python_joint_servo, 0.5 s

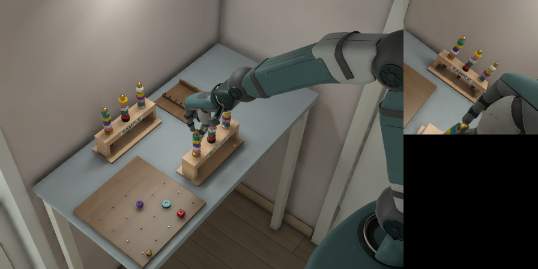R joints -12 13 120 10 7, 559 125 168, -1 8 -100, 99 10 0, 4, tips 15 33 125, 16 60 126, 7 44 67. Torso joints 581. Base. Camera -91 673 1090, 51 -44 -74, -64 -76 2
arm.servo_j([-0.207, 0.225, 2.092, 0.177, 0.129])
arm.gripper.move(0.004)
arm.move_thumb(0.015, 0.033, 0.125)
arm.move_index(0.016, 0.060, 0.126)
arm.move_middle(0.007, 0.044, 0.067)
torso.move(0.581)
base.move(0.000, 0.000, 0.000)

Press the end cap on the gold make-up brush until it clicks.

arm.gripper.move(0.010)
arm.move_thumb(0.015, 0.029, 0.124)
arm.move_index(0.016, 0.065, 0.125)
arm.move_middle(0.006, 0.043, 0.074)
